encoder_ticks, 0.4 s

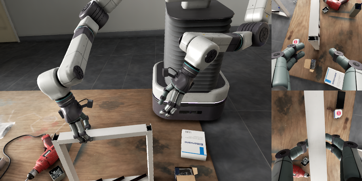R joints 57 47 -36 67 75 -70 -11, 686 -463 350, 7 31 -95, 98 16 13, 27, tips 0 -20 143, 12 24 147, -12 24 146. L joints 49 -5 -54 86 21 -68 62, 614 -180 429, 17 -54 -83, -98 -17 -9, 60, tips 0 39 145, 12 -38 146, -12 -38 146. Torso joints 5. Camera 1153 -199 838, -84 -12 -53, -10 99 -7
2701,2580,1639,2815,2899,1254,1920,27,0,-20,143,12,24,147,-12,24,146,2607,1992,1434,3027,2292,1270,2757,60,0,39,145,12,-38,146,-12,-38,146,5

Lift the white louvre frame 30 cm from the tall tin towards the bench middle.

2705,2580,1637,2813,2897,1247,1917,13,0,12,127,12,-11,131,-12,-10,130,2675,1888,1415,2824,2284,1368,2754,60,0,39,146,12,-38,146,-12,-38,146,5
